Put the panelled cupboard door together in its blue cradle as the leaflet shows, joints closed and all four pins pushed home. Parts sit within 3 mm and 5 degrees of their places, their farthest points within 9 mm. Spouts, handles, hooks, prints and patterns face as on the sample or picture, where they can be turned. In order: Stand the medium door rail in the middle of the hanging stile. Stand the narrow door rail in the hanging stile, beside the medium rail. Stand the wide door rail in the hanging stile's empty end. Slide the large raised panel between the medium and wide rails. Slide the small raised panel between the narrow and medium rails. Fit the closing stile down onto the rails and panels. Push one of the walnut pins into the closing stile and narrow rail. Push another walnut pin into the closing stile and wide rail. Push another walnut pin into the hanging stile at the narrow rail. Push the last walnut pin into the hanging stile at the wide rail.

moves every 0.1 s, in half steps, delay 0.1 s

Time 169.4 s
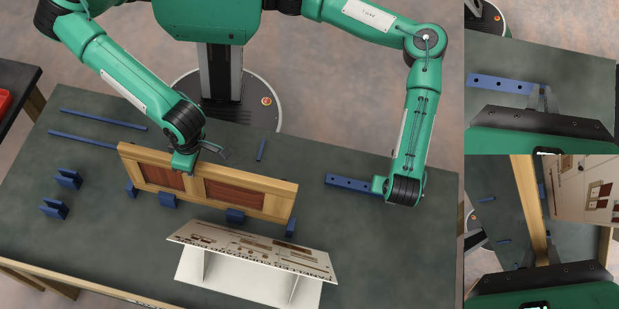C561 R472748373499600498475498403021e404678436 L609796387514588546597498475011e619717448

L465468497481500505500
L451478495473500508500
L438484493467500509500
L432490492465500509500
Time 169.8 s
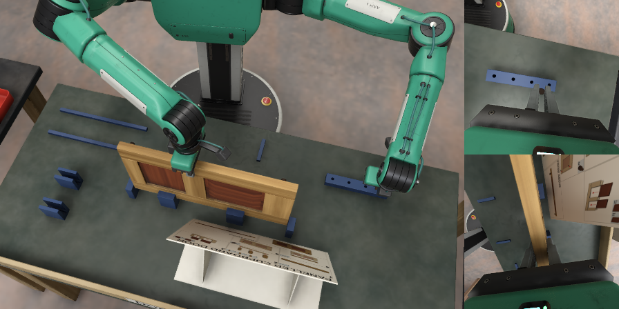C561 R472748373499600498475498403021e404678436 L601791386510595531597498475011e623713454

L432494490463500510500
L434496490461502512500
L432496490461502512500e516504528
L432494492463500510500e511502521
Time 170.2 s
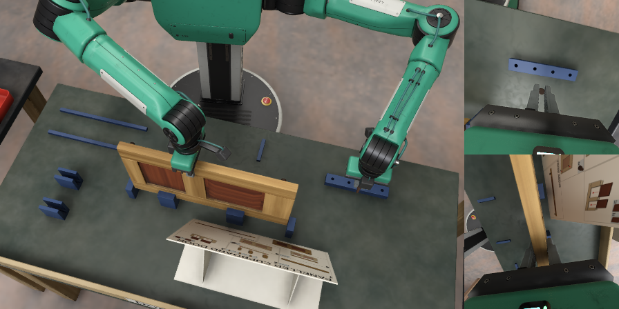C561 R472748373499600498475498403021e404678436 L587790384503600504597498475011e628715461

L432494492463500510500e511506519
L434494492463500510500e511512517
L434494492461500510500e508508515
L434494494461500510500
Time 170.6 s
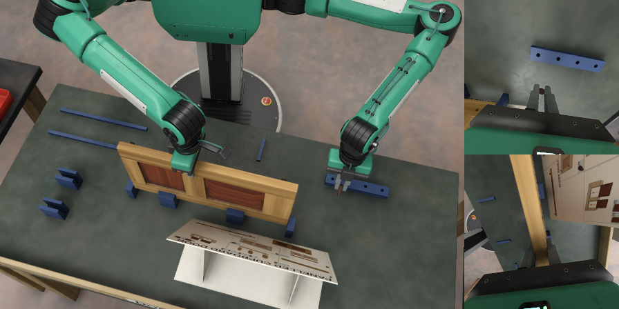C561 R472748373499600498475498403021e404678436 L573790381497597477597498476011e631716466

L434492494461500510500
L434492494463502512500
L433492496463502512500
L433492496463500510500
